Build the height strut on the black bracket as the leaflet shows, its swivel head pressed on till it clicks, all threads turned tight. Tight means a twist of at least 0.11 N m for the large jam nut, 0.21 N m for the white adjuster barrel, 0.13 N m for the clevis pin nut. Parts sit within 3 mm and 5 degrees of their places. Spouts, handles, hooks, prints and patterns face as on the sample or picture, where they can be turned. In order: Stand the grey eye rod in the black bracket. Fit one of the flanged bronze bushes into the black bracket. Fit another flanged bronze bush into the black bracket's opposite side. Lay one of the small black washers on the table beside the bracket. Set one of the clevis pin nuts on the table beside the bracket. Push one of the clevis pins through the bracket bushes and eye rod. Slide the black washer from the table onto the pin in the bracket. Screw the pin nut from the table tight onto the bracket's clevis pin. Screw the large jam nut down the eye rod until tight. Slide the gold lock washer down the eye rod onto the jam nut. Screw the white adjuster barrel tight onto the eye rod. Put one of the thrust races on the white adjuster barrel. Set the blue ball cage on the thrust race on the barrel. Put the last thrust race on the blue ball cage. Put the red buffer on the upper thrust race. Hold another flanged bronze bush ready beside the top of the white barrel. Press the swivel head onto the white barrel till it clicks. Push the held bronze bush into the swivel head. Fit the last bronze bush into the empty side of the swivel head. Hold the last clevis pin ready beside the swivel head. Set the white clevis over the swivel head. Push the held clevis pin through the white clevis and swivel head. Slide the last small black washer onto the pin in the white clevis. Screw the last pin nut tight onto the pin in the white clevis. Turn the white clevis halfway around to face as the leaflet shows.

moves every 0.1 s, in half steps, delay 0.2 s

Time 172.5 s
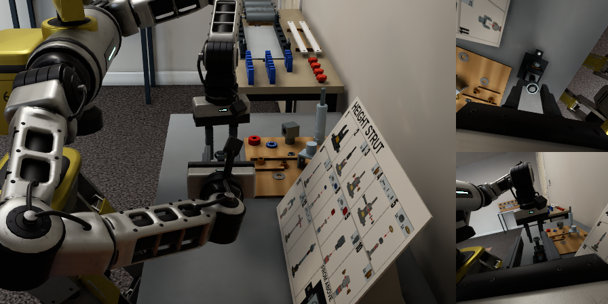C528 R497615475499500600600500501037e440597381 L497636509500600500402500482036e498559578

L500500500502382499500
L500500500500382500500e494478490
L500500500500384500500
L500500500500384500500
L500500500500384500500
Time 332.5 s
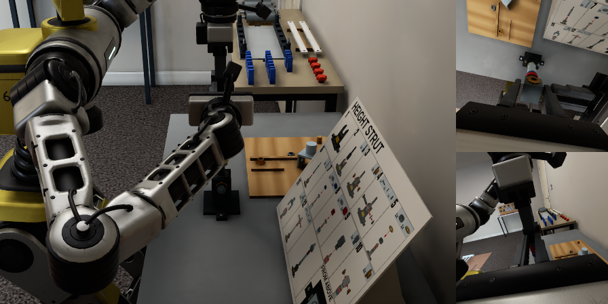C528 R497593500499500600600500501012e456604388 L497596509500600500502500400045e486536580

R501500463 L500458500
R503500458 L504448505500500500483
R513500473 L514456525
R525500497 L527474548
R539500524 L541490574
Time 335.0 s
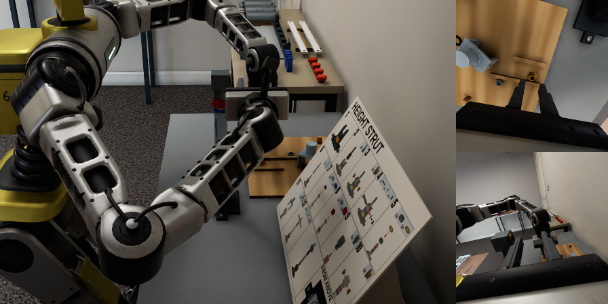C528 R513593506499500600600500501037e469609397 L521651552500600500400500498028e485577611

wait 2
L500504500
L500510500
L500522500
L500530500
L499534498
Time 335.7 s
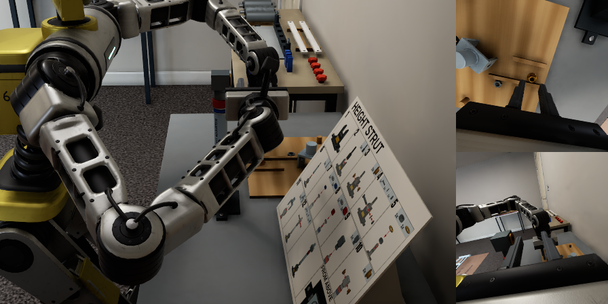C528 R513593506499500600600500501037e469609397 L521653552500600500400500498028e485577611

L499532498
L500524500
L500514500
hold
L500502500
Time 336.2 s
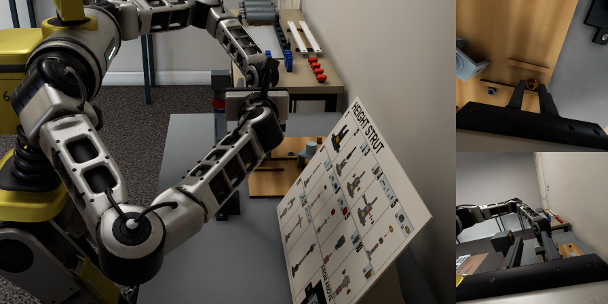C528 R513593506499500600600500501037e469609397 L521661552500600500400500498028e486581610

L500500500500500500472
hold
hold
hold
hold
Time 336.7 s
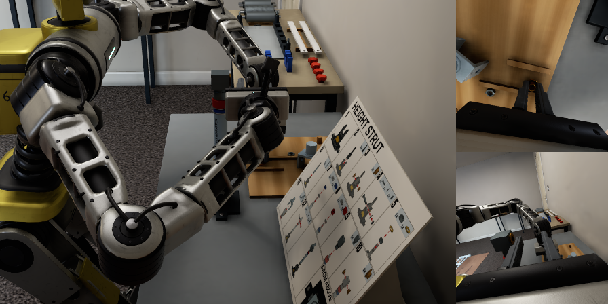C528 R513593506499500600600500501037e469609397 L521662552500600500400500498015e486582610

hold
L501490502
L500478500498500501500
L500470494494500500500e495482508
L499464485487500501500
L494450472470500501500
L491432454451500500500
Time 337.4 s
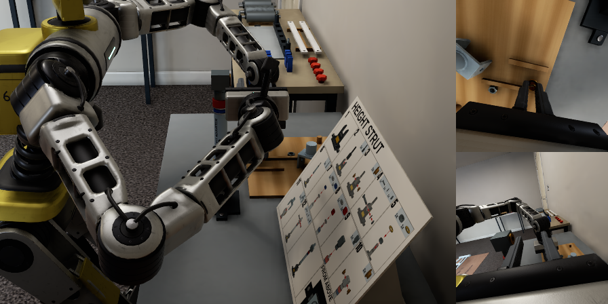C528 R513593506499500600600500501037e469609397 L521658552500600498400500498015e485580611

L487412439434500500500
L485394428423500500500
L486384424416500498500
L486378424412502500500
L485376427412502500500
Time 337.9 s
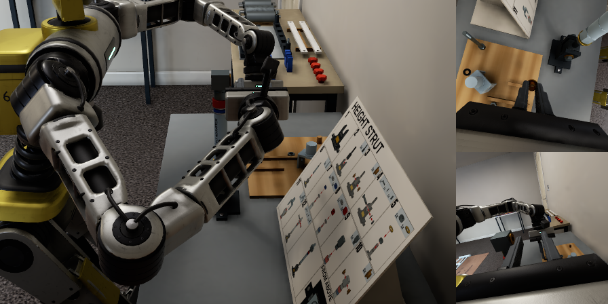C528 R513593506499500600600500501037e469609397 L518637538501587450400500498015e474580622

L484378431414500499500e478544509
L488388440423498500500
L489404450434500500500
L492432462451500502500
L496458472468500501500
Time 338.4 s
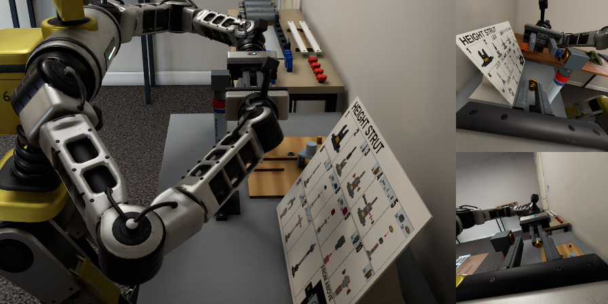C528 R513593506499500600600499501037e469609397 L514604519502526403400500498015e466591626

L498480477485500499500
L499494481
L498500488
hold
hold
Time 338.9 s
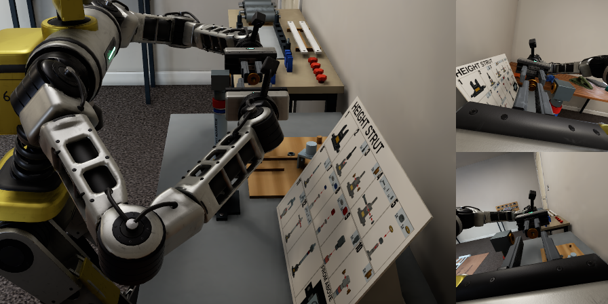C528 R513593506499500600600500501037e469609397 L513593511502500400400500498015e468599623

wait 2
R501500502
R501500504
R501500508
R501500513
R499498515
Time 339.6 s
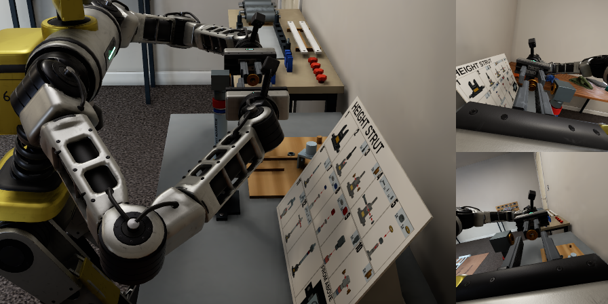C528 R513593506499500600600500501037e469609397 L513593511502500400400500498015e468599623

R499498515
R500500511
hold
R501500502
R501500502501500502463
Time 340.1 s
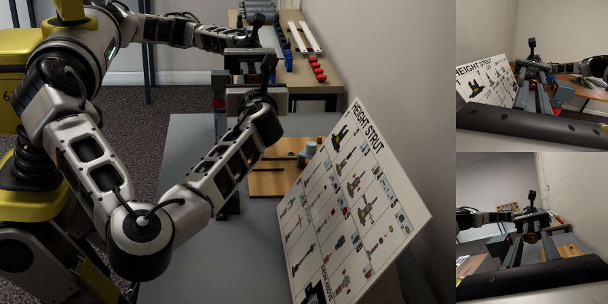C528 R513593510499500600600500501037e471609399 L513593511502500400400500498015e468599623

hold
hold
L500500500
hold
hold
L500500500498500501513
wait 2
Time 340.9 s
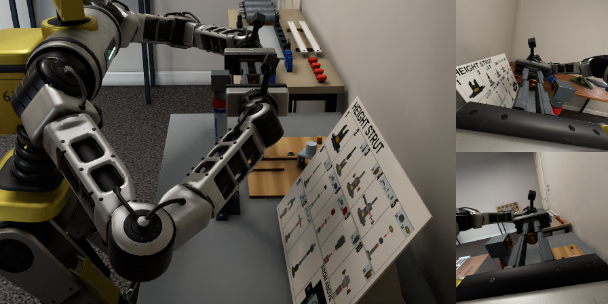C528 R513593510499500600600500501024e472609399 L513593511502501400400500498015e468599623

hold
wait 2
R499500487 L500500511
R496500474 L499500524500500500518
R477500464 L498500535502500499500
R459498460 L499500541503500497500
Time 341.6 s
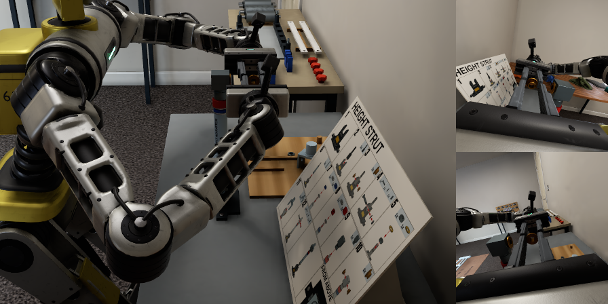C528 R513593508499500600600500501024e471609398 L513593513502500400400500498028e468600623

R442500456 L496500534511502489500
R433500455 L493498520522502479500
R448500464 L486494503538506464500
R469500480 L483494494549510453500
R486500492 L480494486556518446500
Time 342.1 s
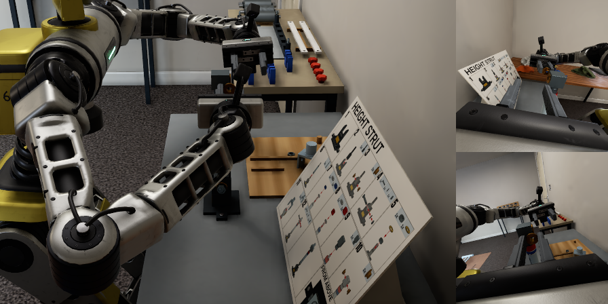C528 R500593496499500600600500501024e456605388 L512593520501512401401512500046e462595628

R495500498 L478494483563526441500e550422474
L477492479566534443500e561416457
L477490479566540449500e567416440
L478488481566546453500
L478486481566552460500
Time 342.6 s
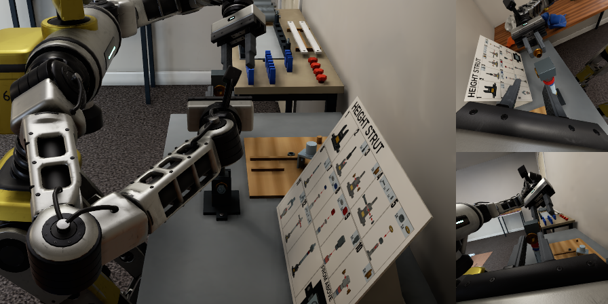C528 R497593495499500600600500501024e451602385 L506591516500565424424549542046e473576622

L478486481564556467500
L478486481563558476500
L479486485558554484500
L482486488548548490500e513446407
L486490492535536495500
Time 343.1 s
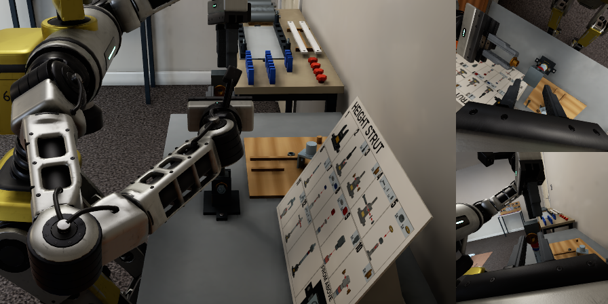C528 R497593495499500600600500501024e451602385 L500587511500597476474523594046e490554596

L492496497523522498500
L496506500511510500500
L497510499
L499508498
hold
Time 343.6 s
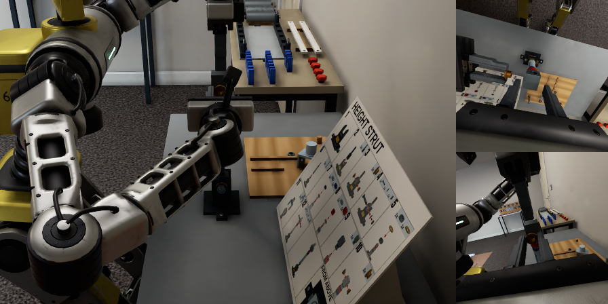C528 R497593494499500600600500501024e451602385 L497586509500600500498500600046e492545580

hold
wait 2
L500504500
L500510500
L500520500
L499528498
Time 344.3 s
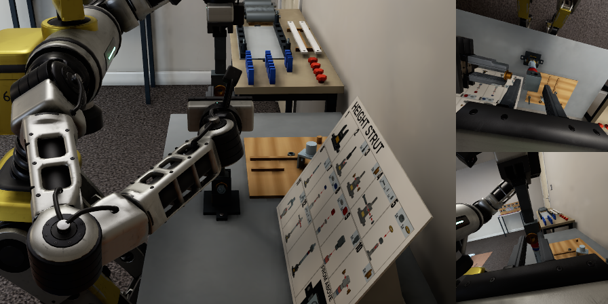C528 R497593494499500600600500501024e451602385 L497587509500600500498500600046e492546580

L499532498
L498530501
L498522501
L500512500
hold
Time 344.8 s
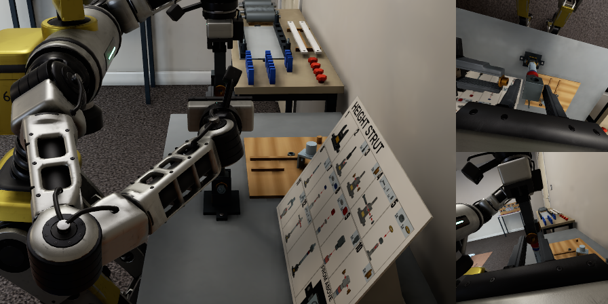C528 R497593495499500600600500501024e451602385 L497595509500600500498500600046e494549580

L500502500
L500500500500500500483
hold
hold
hold
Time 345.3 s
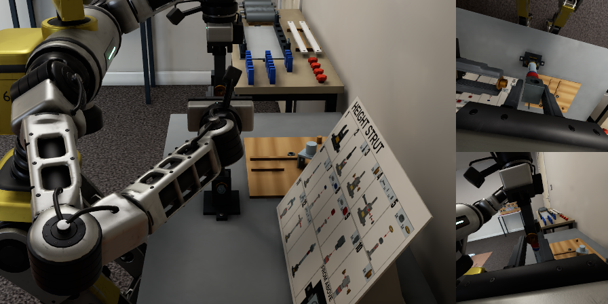C528 R497593495499500600600500501024e451602385 L497596509500600500498500600032e494550580

hold
L500500500500500500496
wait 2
L500500500500490500504
L500500500500476500490
L500500500500454500500
L500500500500434500500e490478502
L500500500500414500500
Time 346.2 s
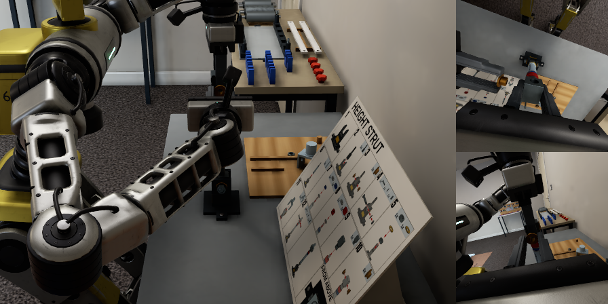C528 R497593495499500600600500501024e451602385 L497596509500600500486500599032e494550580

L500500500500398500500
L500500500500392500500
L500500500500394500500e480466499
L500500500500406500500
L500500500500422500500
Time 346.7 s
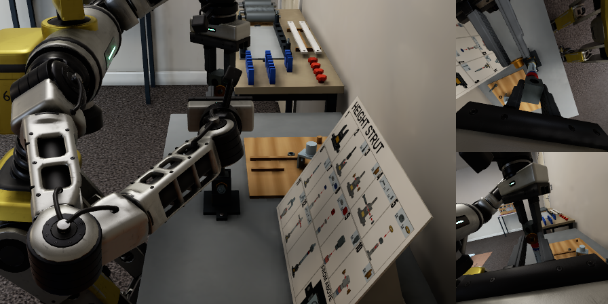C528 R497593495499500600600500501024e451602385 L497596509500600500414500551032e491543581

L500500500500446500500
L500500500500466500500
L500500500500484500500
hold
L500500500500498500500
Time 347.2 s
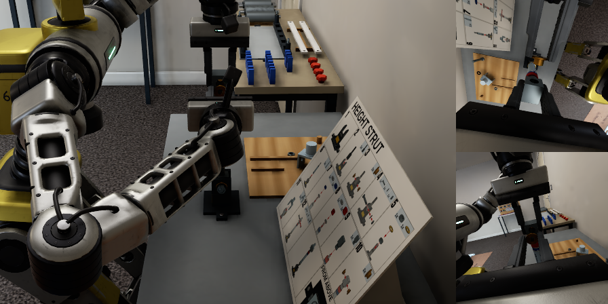C528 R497593495499500600600500501024e451602385 L497596509500600500400500499032e487538580

hold
hold
R500500511
R500498522
R499498526
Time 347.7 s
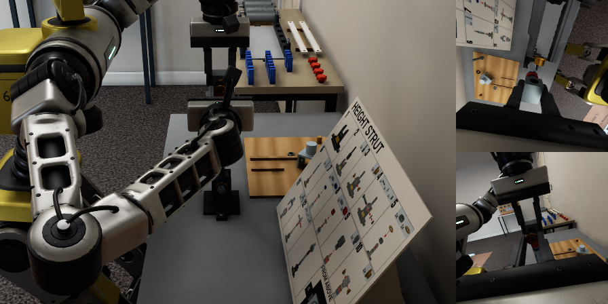C528 R497593495499500600600500501024e451602385 L497596509500600500400500498032e487538580

R499500524
R499500515
hold
hold
hold
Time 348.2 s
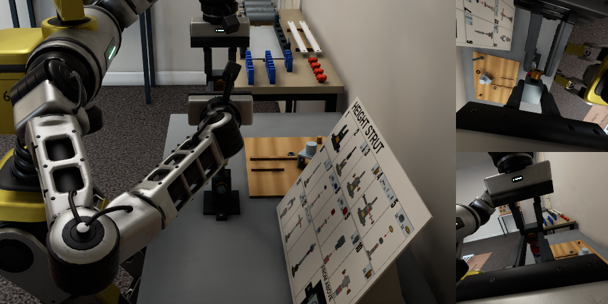C528 R497593500499500600600500501024e456605388 L497596509500600500400500498032e487538580

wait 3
R500500504
R501500508
R502500510
R501500508
R502500506
R503500503
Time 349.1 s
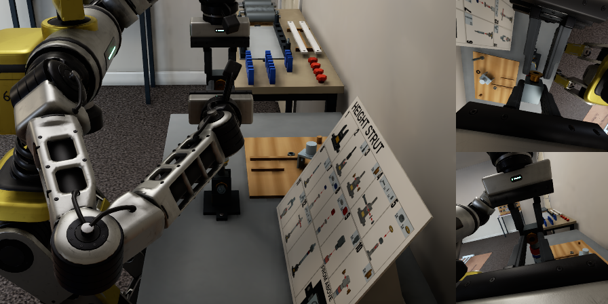C528 R497593502499500600600500501024e457605389 L497596509500600500400500498032e487538580

R501502502
R499506503
R494502502
R494498502
R497496503
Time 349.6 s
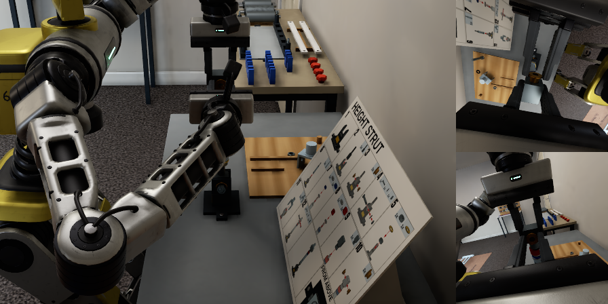C528 R497593502499499600600500501024e457606389 L497596509500600500400500498032e487538580

R499494503
R503498503 L499500498
R506502504
R501504504
R496504506
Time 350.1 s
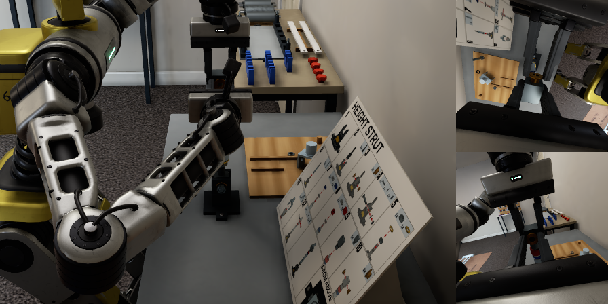C528 R497593502499500600600500501023e458605389 L497596509500600500400500498032e487538580

R498502505 L499500496
R500500506
hold
hold
R499500509e510494505 L500500494
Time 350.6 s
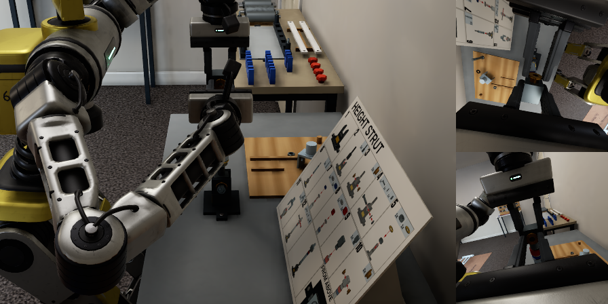C528 R497593503499500600600500501023e458606389 L497596509500600500400500498032e487537580

R499500513 L499500492
R500500517 L498500490
R499500520 L498500488
hold
R499500513
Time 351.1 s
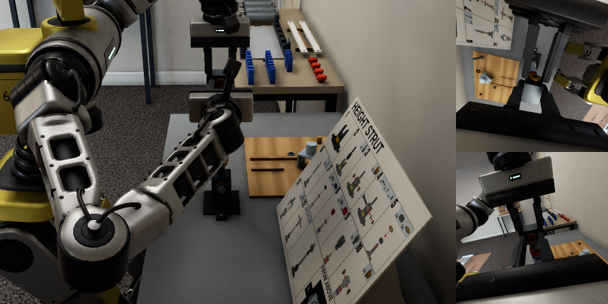C528 R497593503499500600600500501024e459605389 L497596509500600501400500498032e487537580

hold
hold
R498500505 L498500494
R498500501500500500510 L499500498
R500500500499498498507 L500500500
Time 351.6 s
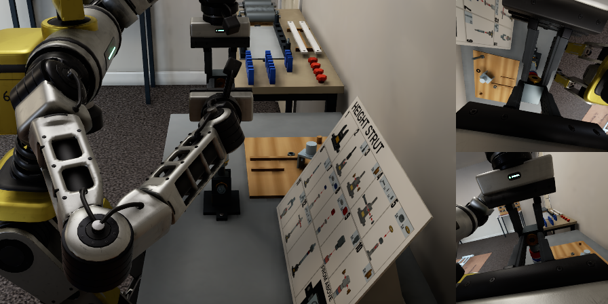C528 R497593504499500600600500501023e459605390 L497596509500600501400500498032e487537580

hold
R500500500500500500500
hold
hold
hold
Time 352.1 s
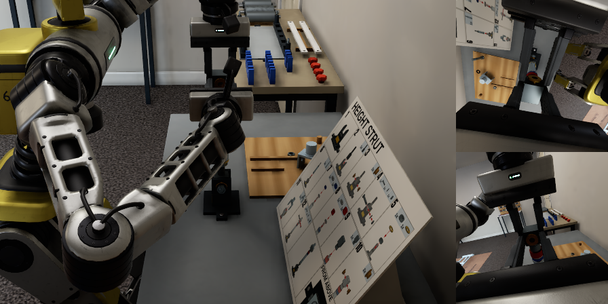C528 R497593504498500600600500502030e460605390 L497596509500600500400500498032e487538580

R500500489
R500500478
R500500483
R500500494
hold
hold
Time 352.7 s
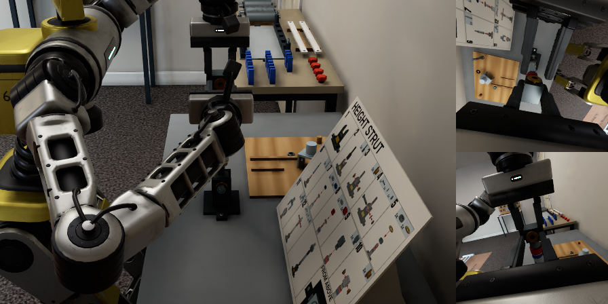C528 R497593501498500600600500502030e457604388 L497596509500600500400500498032e487538580

R500500500500500500482
hold
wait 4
R501500502
R500500506
R499500509
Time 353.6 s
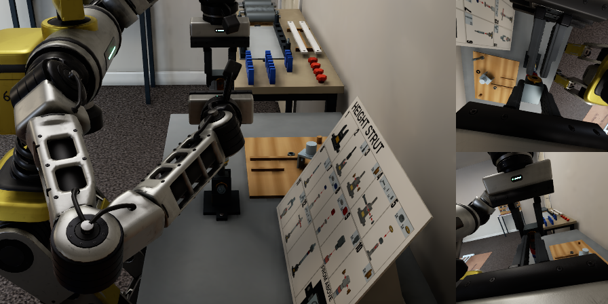C528 R497593501498500600600500502012e457604388 L497596509500600500400500498032e487538580

R500500511
R500500511
R501500508 L499500496
R500500511 L499500492
R499500515 L499500487
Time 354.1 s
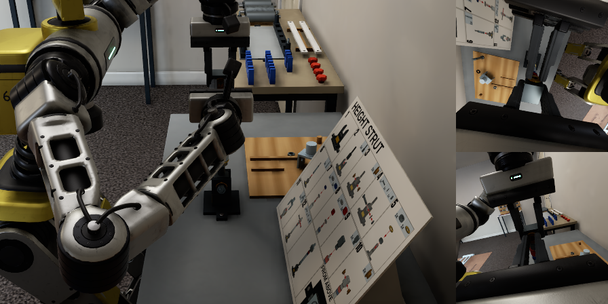C528 R497593503498500600600500502012e458605389 L497596509500600500400500498032e487538580

R499500520 L499500485
R498500522 L497500482
R498500522 L497500482
R498500522
L498500479
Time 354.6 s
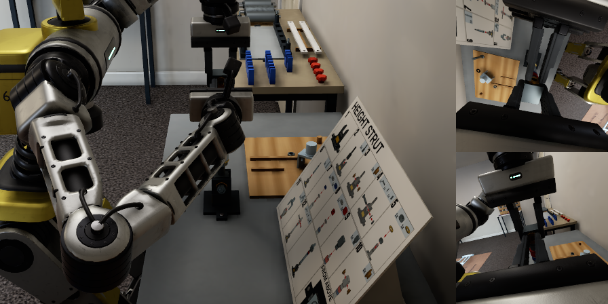C528 R497593504498500600600500502012e459605390 L497596509500600501400500498032e487538580

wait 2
R499500513 L496500484
R498500507 L496500489
R499500498 L497500493
R500500489 L499500496
R500500483 L498500501
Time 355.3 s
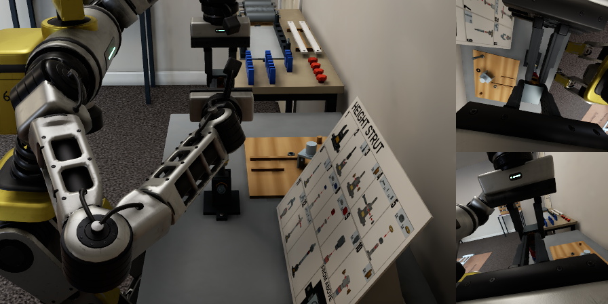C528 R497593504498500600600500502012e459605390 L497596509500600501400500498032e487537580

R500500478
L500500500
hold
R500500500
hold
